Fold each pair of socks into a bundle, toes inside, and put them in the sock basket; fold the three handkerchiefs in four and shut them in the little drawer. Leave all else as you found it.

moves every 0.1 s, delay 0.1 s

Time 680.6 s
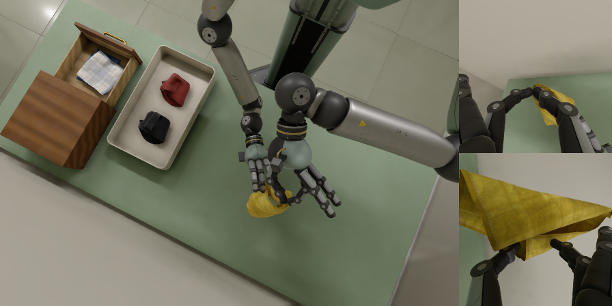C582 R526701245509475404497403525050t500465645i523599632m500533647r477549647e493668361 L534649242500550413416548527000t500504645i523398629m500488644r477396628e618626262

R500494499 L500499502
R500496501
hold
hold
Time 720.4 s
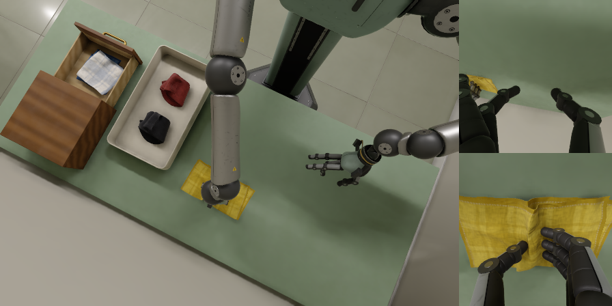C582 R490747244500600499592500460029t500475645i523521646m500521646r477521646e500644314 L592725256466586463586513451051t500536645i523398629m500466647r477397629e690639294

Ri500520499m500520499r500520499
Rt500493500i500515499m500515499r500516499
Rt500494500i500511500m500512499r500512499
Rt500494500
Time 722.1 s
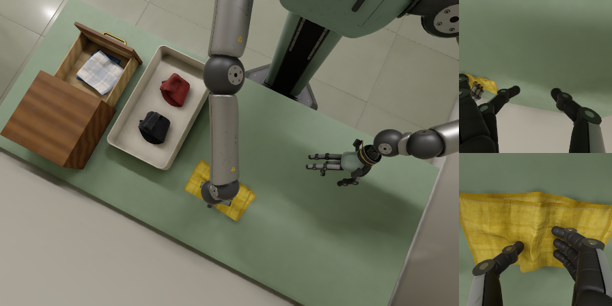C582 R491747244500600499592500460049t500471644i523535646m500537646r477538647e499643314 L592725256466586463586513451051t500536645i523398629m500466647r477397629e690639294

R500497503r500498500
R500496503i500499500m500498500
R500495503t500493500i500501500m500498500r500497500
R500495503t500490500i500504500m500502500r500501500
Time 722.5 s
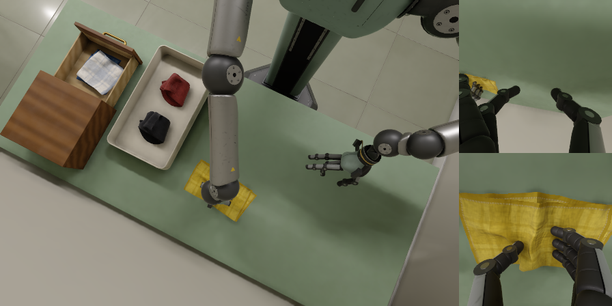C582 R491747244500600499592500460047t500471645i523533646m500536646r477536647e498642314 L592725256466586463586513451051t500536645i523398629m500466647r477397629e690639294

R500496503t500487500i500508500m500506500r500506500
Rt500488500i500509500m500508500r500508500
Rt500492500
Rm500503500
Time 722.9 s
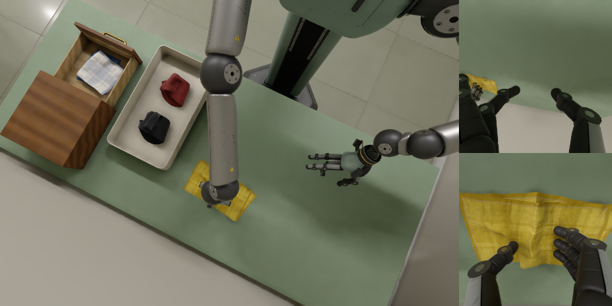C582 R491746244500600500592500460063t500460645i523540646m500540646r477540647e498641314 L592725256466586463586513451051t500536645i523398629m500466647r477397629e690639294

hold
hold
R500499503500503500500
R501500503500506500500
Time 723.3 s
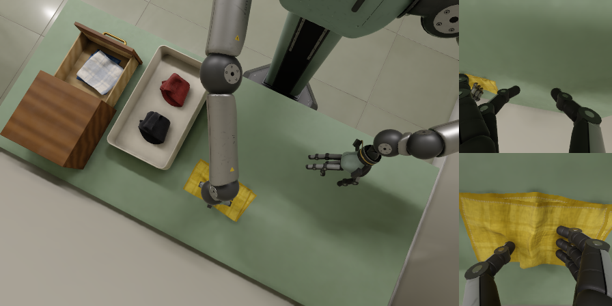C582 R491746244500600500591500459069t500456645i523543646m500543646r477543647e498641314 L592725256466586463586513451051t500536645i523398629m500466647r477397629e690639294

R502501503500507500500
R502501504500507500500
R501500503499507500500
R501499503499506500500
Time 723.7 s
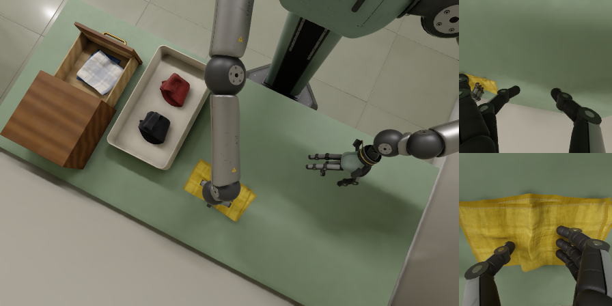C582 R491746244500600500586500450069t500456645i523543646m500543646r477543647e500643314 L592725256466586463586513451051t500536645i523398629m500466647r477397629e690639294

R500499503500503500500
R500499503
hold
hold
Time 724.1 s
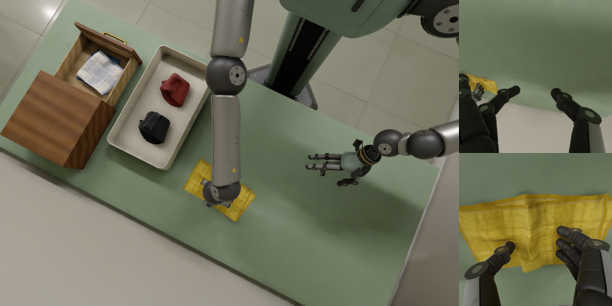C582 R492747244500600500584500446069t500456645i523543646m500543646r477543647e501644314 L592725256466586463586513451051t500536645i523398629m500466647r477397629e690639294

hold
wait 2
R500498504
hold
hold
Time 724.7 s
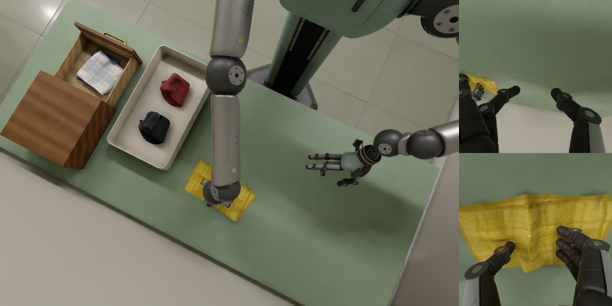C582 R492747244499600500584500446069t500456645i523543646m500543646r477543647e500643314 L592725256466586463586513451051t500536645i523398629m500466647r477397629e690639294

hold
R500500503
R500502503
R500503503
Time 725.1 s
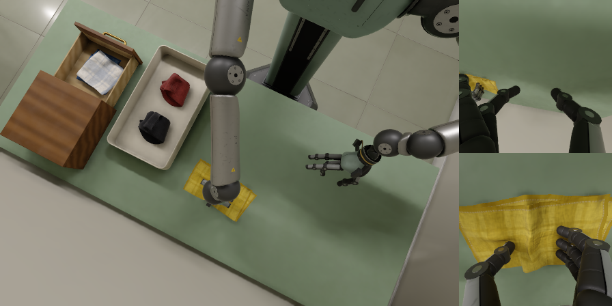C582 R491747245500600500584500446069t500456645i523543646m500543646r477543647e500644314 L592725256466586463586513451051t500536645i523398629m500466647r477397629e690639294

R500502503
hold
Ri500500501
hold
Rr500501500
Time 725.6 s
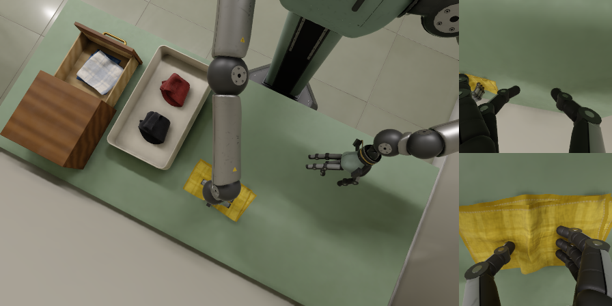C582 R492747244500600499584500446069t500456645i523542646m500542646r477542646e501645314 L592725256466586463586513451051t500536645i523398629m500466647r477397629e690639294

Rt500502500i500498500m500498500r500498500
Rt500505500i500495500m500495500r500495500
hold
Rt500505500i500495500m500495500r500495500
Rt500505500i500495500m500495500r500495500
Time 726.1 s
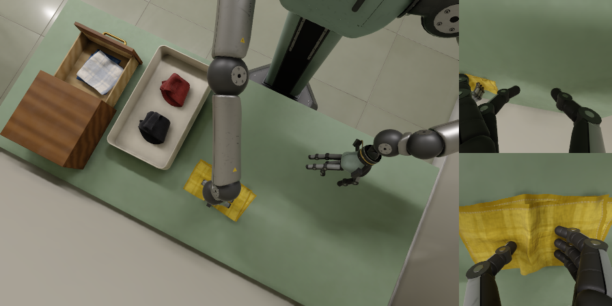C582 R492747244500600499584499446062t500459645i523539646m500539646r477539646e501645314 L593725256466586463586513451051t500536645i523398629m500466647r477397629e690639294

Rt500505500i500495500m500495500r500495500
Rt500505500i500495500m500495500r500495500
Rt500505500i500495500m500495500r500495500
Rt500505500m500495500r500495500
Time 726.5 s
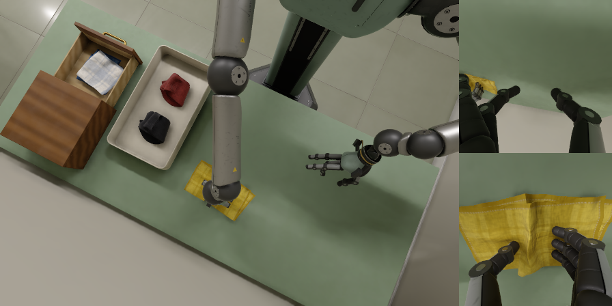C582 R492747244500600499584499446053t500464645i523535646m500534646r477534646e501645314 L592725256466586463586513451051t500536645i523398629m500466647r477397629e690639294

Rt500505500i500496500m500495500r500495500
Rt500505500i500496500r500495500
Rt500505500m500496500r500495500
Rt500505500i500496500m500496500r500495500
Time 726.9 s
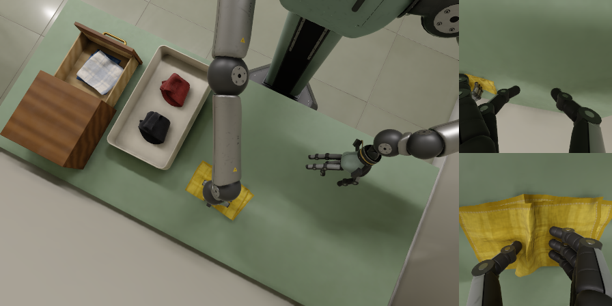C582 R492747244500600499584500446044t500468645i523531646m500530646r477529646e501645314 L592725256466586463586513451051t500536645i523398629m500466647r477397629e690639294

Rt500505500i500496501m500496501
Rt500505500i500496501m500496501r500496501
Rt500505500i500496500m500496500r500496500
Rt500505500i500495500m500495500r500495500
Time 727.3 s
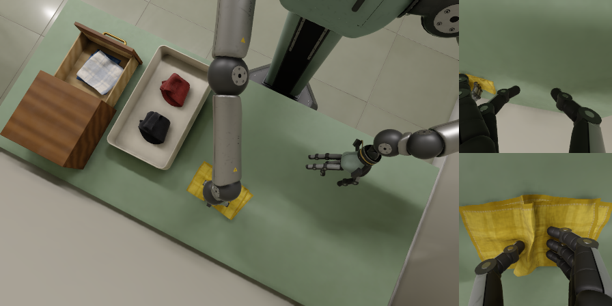C582 R492747244500600499584500446035t500473645i523527646m500526647r477525647e502645314 L592725256466586463586513451051t500536645i523398629m500466647r477397629e690639294

Rt500505500i500495500m500495500r500495500
Rt500505500m500495500r500495500
Rt500505500i500496500m500495500r500495500
Rt500505500i500496500m500495500r500495500
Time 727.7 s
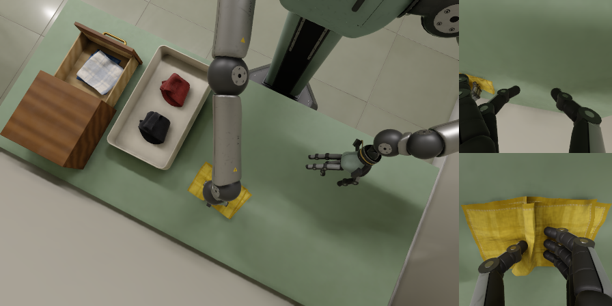C582 R492747244500600499584500446025t500478645i523522646m500521647r477519647e502645314 L592725256466586463586513451051t500536645i523398629m500466647r477397629e690639294

Rt500505500i500496500m500495500r500495500
Rt500505500i500496500m500495500r500495500
Rt500505500i500496500m500495500r500495500
Rt500505500i500496500m500495500r500495500
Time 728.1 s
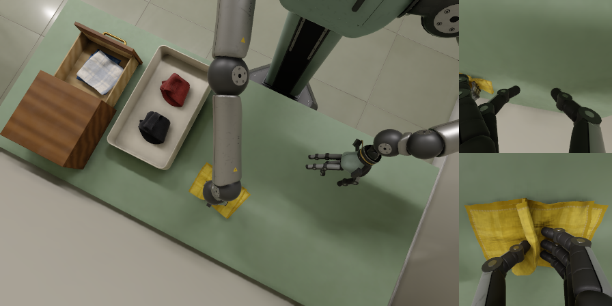C582 R492747244500600499584500446015t500483645i523518646m500516647r477514647e502645314 L592725256466586463586513451051t500536645i523398629m500466647r477397629e690639294

Rt500505500i500496500m500495500r500497500
Ri500496500m500496500
Ri500496500
Ri500496500
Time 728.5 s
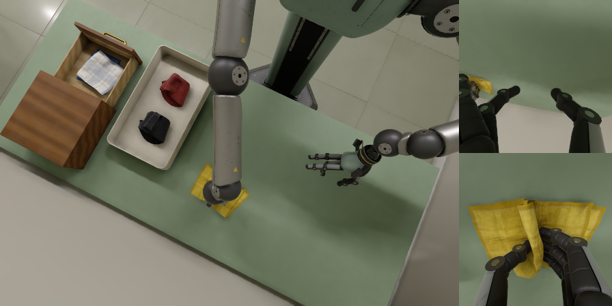C582 R492747244499600500584500446007t500487645i523513646m500512647r477510647e502645314 L592725256466586463586513451051t500536645i523398629m500466647r477397629e690639294

Rt500509496i500497499m500495498r500495498
Rt500516492i500493497m500491496r500490496
Rt500516492m500491496
Rt500510496i500497499m500493498r500495499
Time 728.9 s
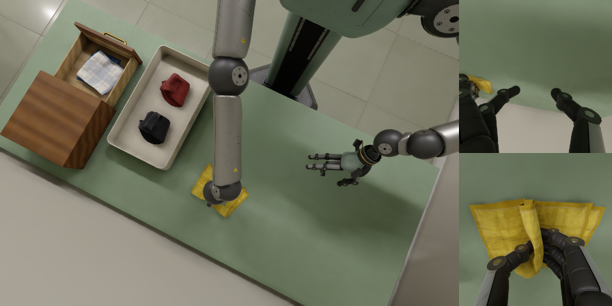C582 R492748244500600500584500446000t500492643i523508645m500510646r477505645e502645314 L592725256466586463586513451051t500536645i523398629m500466647r477397629e690639294

Rt500508497i500499500m500493498r500498500
Rt500506497i500501500m500494498r500499500
Rt500505498m500494499r500501500
Rt500503499i500501500m500495499
Rt500502500i500501501
Rt500502500i500501501m500496500r500501501
Rt500501500i500501501
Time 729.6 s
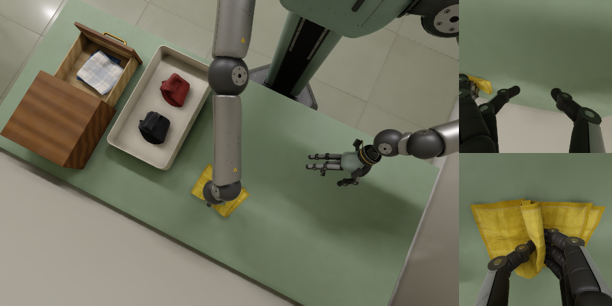C582 R492747244500600499584500446000t500492643i523509645m500510646r477505645e502645314 L592725256466586463586513451051t500536645i523398629m500466647r477397629e690639294

Rm500497500
Rt500501500
Rt500500501i500501500
Rm500498499
hold
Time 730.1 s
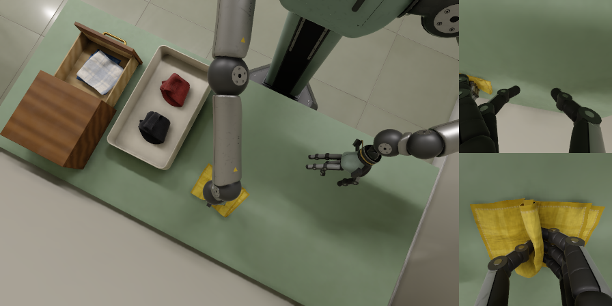C582 R492747244500600499584500446001t500491644i523511646m500510647r477506646e502645314 L592725256466586463586513451051t500536645i523398629m500466647r477397629e690639294

hold
Rt500499500
Rr500501500
hold
Rm500498500
hold
hold
hold
hold
Rt500513493m500489494
hold
hold
Rm500488494r500499500
Rm500487494
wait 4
R499499504
R499496505
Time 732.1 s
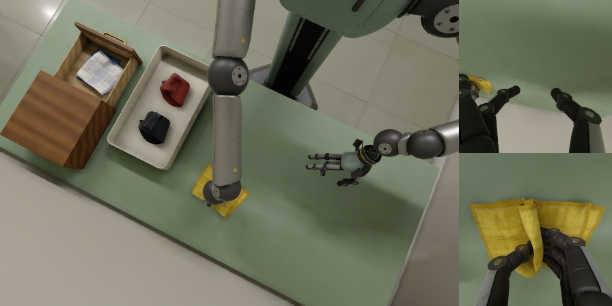C582 R492748244500600499584500446000t500493643i523511646m500510646r477507646e502645314 L592725256466586463586513451051t500536645i523398629m500466647r477397629e690639294

R499492505500501500500i500500501
R499488504
R500485503
R501485503
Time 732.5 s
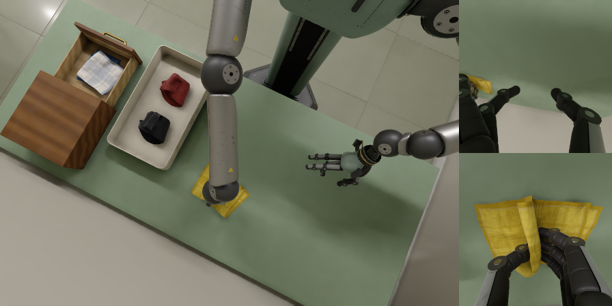C582 R491745245500600500584500446000t500493643i523512647m500510646r477508647e497642314 L592725256466586463586513451051t500536645i523398629m500466647r477397629e690639294

R500485503
R500485503
R499486503
R500487503
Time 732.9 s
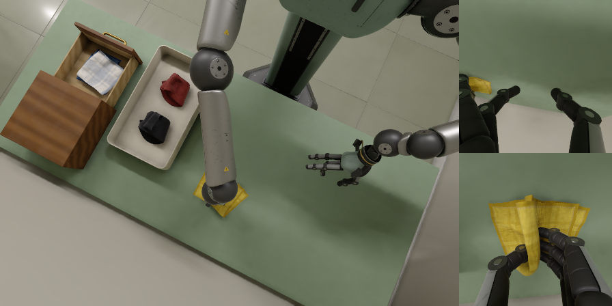C582 R492739245499600499584500446000t500493643i523511647m500510646r477508647e492636314 L592725256466586463586513451051t500536645i523398629m500466647r477397629e690639294

R500490503
R500492503
hold
R500498502
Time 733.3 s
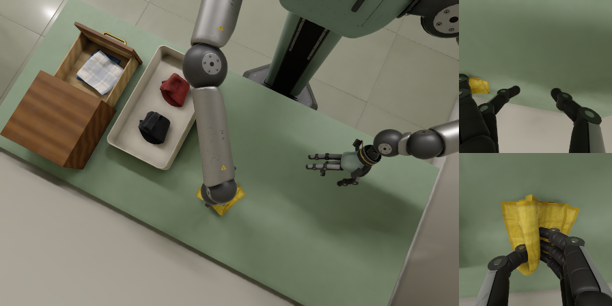C582 R492734245499600499584500446000t500493643i523511647m500510646r477508647e489633314 L592725256466586463586513451051t500536645i523398629m500466647r477397629e690639294

hold
hold
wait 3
R500500502
hold
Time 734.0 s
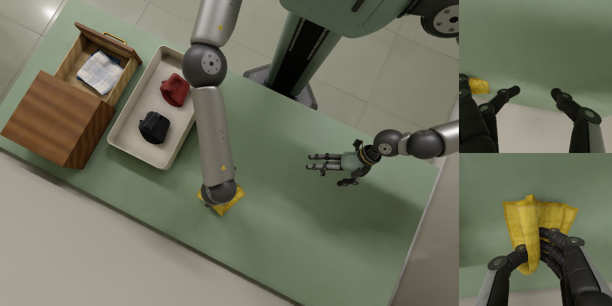C582 R492734245500600500584500446000t500493643i523511647m500510646r477508647e489633314 L592725256466586463586513451051t500536645i523398629m500466647r477397629e690639294

R500499502
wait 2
R500497502 L500497501
R500492502e504495499 L500492501e499494499
R500484503e504487499 L499484501e499486499
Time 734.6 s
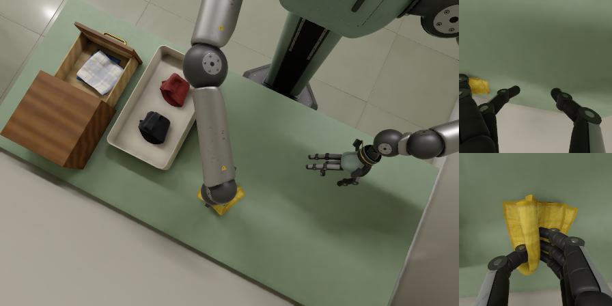C582 R492734245500600500584500446000t500493643i523511647m500510646r477508647e489633314 L592725256466586463586513451051t500536645i523398629m500466647r477397629e690639294

R500477503e503480499 L499477502e499480500
R500474503e502477499 L500474502e500478500
R499474503e502478499 L500474501e500479499
R499476503e503480499 L500477501e499481499
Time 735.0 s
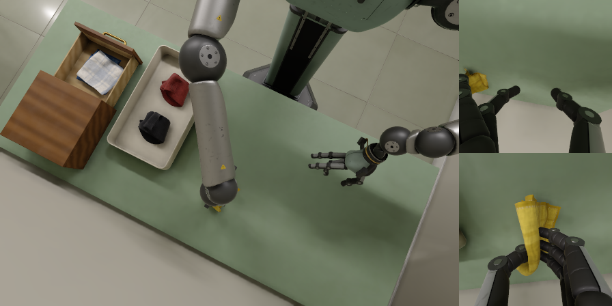C582 R492725245500600499584500446000t500493643i523511647m500510646r477508647e488624314 L592716256466586463586513451051t500536645i523398629m500466647r477397629e690630294

R499479502e504482499 L499479501e499482500
R499479502e505482499 L499479501e499481500
R500478502e505480499 L500478502e499480500
R500477503e504480499 L500478502e500480500
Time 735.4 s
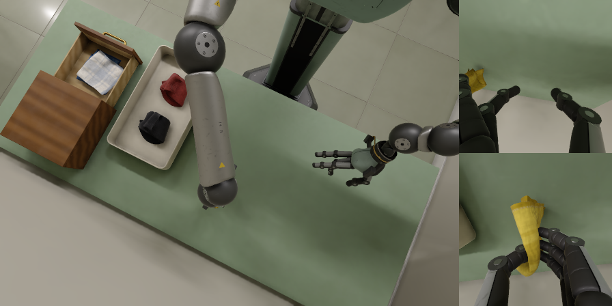C582 R492715245500600500584500446000t500493643i523511647m500510646r477508647e488615314 L592706256466586463586513451051t500536645i523398629m500466647r477397629e690620294

R500479503e505482499 L500479502e499481500
R500484503e508485499 L500484501e499484500
R500492502e508493499 L499492501e499492500
hold
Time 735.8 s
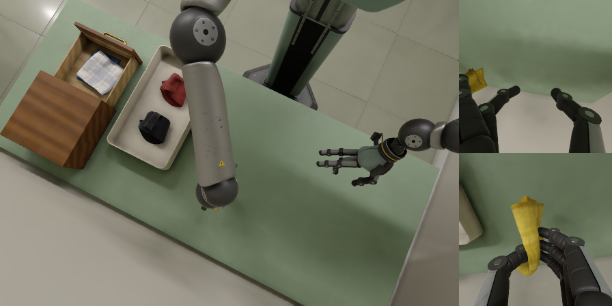C582 R492707245500600500584500446000t500493643i523511647m500510646r477508647e489606314 L592698256466586463586513451051t500536645i523398629m500466647r477397629e690611294

hold
hold
hold
hold
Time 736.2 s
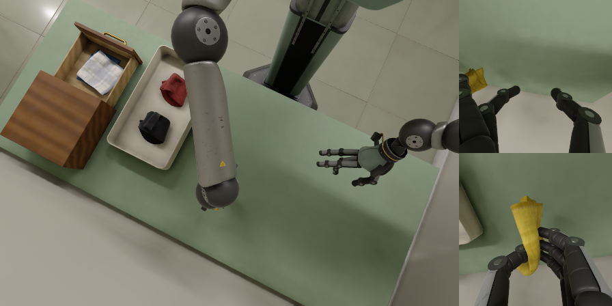C582 R492707245500600500584500446000t500493643i523511647m500510646r477508647e489606314 L592698256466586463586513451051t500536645i523398629m500466647r477397629e690611294

hold
hold
hold
R498497510500501500500
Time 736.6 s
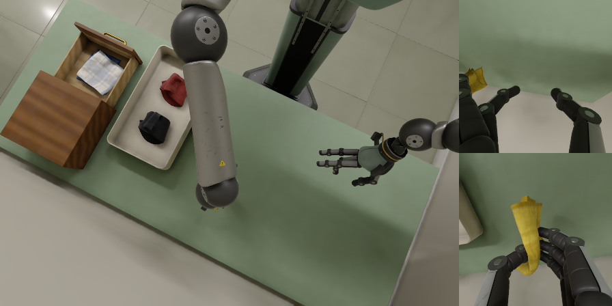C582 R492707245500600499584500446000t500493643i523511647m500510646r477508647e489606314 L592697256466586463586513451051t500536645i523398629m500466647r477397629e690611294

R496495517500502500500
R493492524499504500500
R492490530499505501500
R490488533499506501500
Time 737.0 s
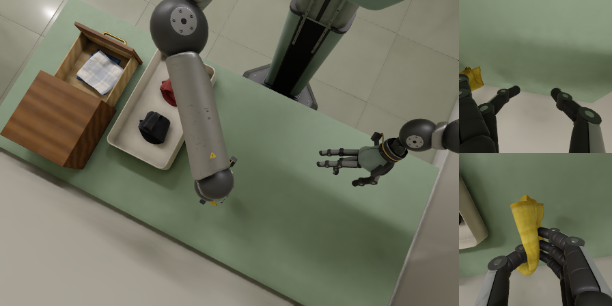C582 R491705250499600499582500443000t500493643i523511647m500510646r477508647e478603318 L592698256466586463586513451051t500536645i523398629m500466647r477397629e690611294

R491488534499506500500
R491488534499506500500
R490489535499506501500
R489490535500506501500
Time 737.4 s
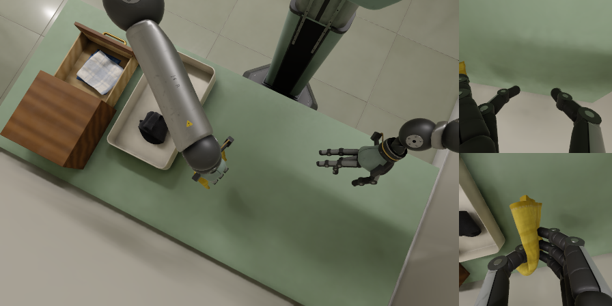C582 R486700265498600497577500436000t500493643i523511647m500510646r477508647e460599329 L592697256466586463586513451051t500536645i523398629m500466647r477397629e690611294

R488490535500506501500e476491523
R487490535499506501500
R487491534499506500500 L500499502
R488491534500507500500
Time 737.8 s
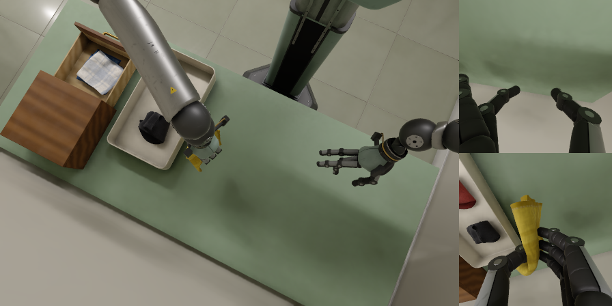C582 R481696279495600496570500429000t500493643i523511647m500510646r477508647e449596340 L592697256466586463586513451051t500536645i523398629m500466647r477397629e690611294

R487492533500507501500e483490523
R486493533499506501500e484485522
R486493533499506501500e483488526
R486493533499506501500e485495528
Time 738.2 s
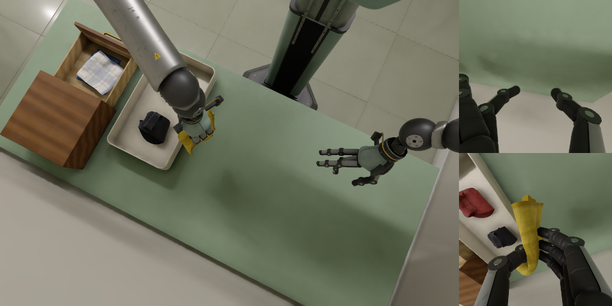C582 R475693294494600495563500422000t500493643i523511647m500510646r477508647e440592351 L592697256466587463586513451051t500536645i523398629m500466647r477397629e690611294

R485494533500506501500e486497528
R484495532499507501500e487498530
R485497532499507500500e488499531
R485497533499508500500
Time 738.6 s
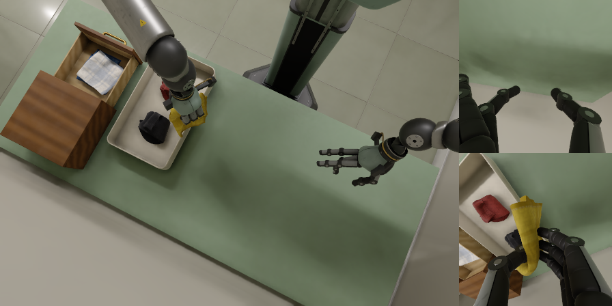C582 R469690307492599494555499416000t500493643i523511647m500510646r477508647e434590364 L592697256466586463586513451051t500536645i523398629m500466647r477397629e690611294

R484496532498509500500
R484497532498509500500
R484497532498509500500
R483497533498509500500
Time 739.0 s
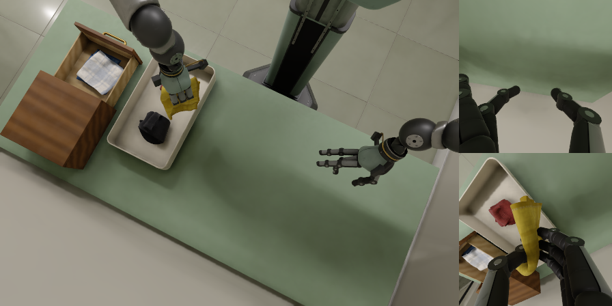C582 R462689321491599492544497410000t500493643i523511647m500510646r477508647e429590382 L592697256466586463586513451051t500536645i523398629m500466647r477397629e690611294

R482497533498510500500
R482497533498510500500
R482497533498509500500
R482498532498509500500
